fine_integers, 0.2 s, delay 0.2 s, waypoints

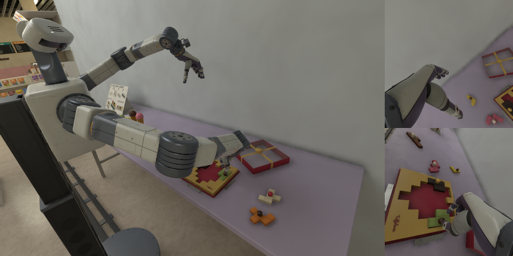R 532 -382 59, 0 0 -100, 41 91 0, 10, tips 15 29 124, 15 65 125, 6 44 65, -10 41 58, -22 40 52. L 608 -122 444, 0 0 -100, -100 0 0, 96, tips 15 12 123, 21 -106 124, 4 -106 125, -13 -107 122, -28 -104 102. Base. Camera 16 -871 622, 53 73 -43, 77 -63 -11
53174,-38201,5872,-6594,-30714,-60,1047,1522,2910,12373,1515,6531,12491,640,4382,6530,-1004,4058,5814,-2184,4033,5235,60824,-12167,44368,22225,-22201,-10,9600,1509,1197,12309,2110,-10565,12424,398,-10618,12530,-1253,-10691,12154,-2813,-10438,10222,0,0,0

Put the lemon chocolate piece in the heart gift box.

56395,-29560,7541,-12057,-29015,86,1209,1522,2710,12473,1499,6587,12594,645,4409,7232,-1004,4058,6414,-2149,3920,5733,60797,-12197,44432,22225,-22206,-10,9600,1502,1196,12309,2112,-10565,12424,396,-10618,12530,-1257,-10691,12154,-2817,-10437,10222,-6,11,-2
